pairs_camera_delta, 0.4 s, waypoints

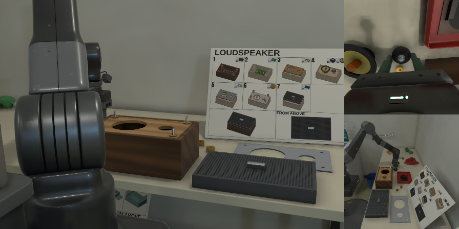R -239 46 1162, 1 97 26, 94 7 -32, 54. Base. Camera 381, -1 -97 -26

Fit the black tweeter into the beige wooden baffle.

position x=+0 y=+1 z=+0 grip=-40 | base forward=+0 left=+0 turn_left=+0.0
